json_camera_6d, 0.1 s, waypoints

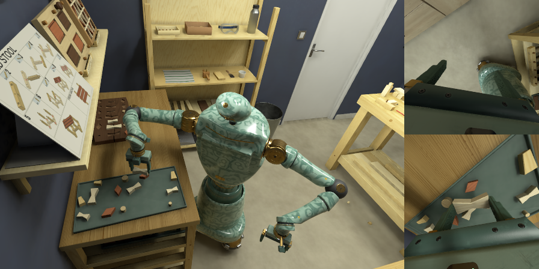R -310 176 1175, -8 77 63, 99 13 -4, 75. L 362 564 1193, -8 76 64, -90 -33 28, 110. Base. Camera 1869, 8 -76 -64
{"right": {"position": [-0.310, 0.176, 1.175], "rotation": [0.110, -0.626, 0.772, 0.991, 0.128, -0.038], "gripper": 0.075}, "left": {"position": [0.362, 0.564, 1.193], "rotation": [-0.426, 0.558, -0.712, -0.901, -0.330, 0.281], "gripper": 0.110}, "base": [0.000, 0.000, 0.000]}

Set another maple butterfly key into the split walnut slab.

{"right": {"position": [-0.341, 0.148, 1.206], "rotation": [0.055, -0.635, 0.771, 0.995, 0.095, 0.007], "gripper": 0.065}, "left": {"position": [0.363, 0.563, 1.192], "rotation": [-0.426, 0.558, -0.713, -0.902, -0.329, 0.282], "gripper": 0.110}, "base": [0.000, 0.000, 0.000]}
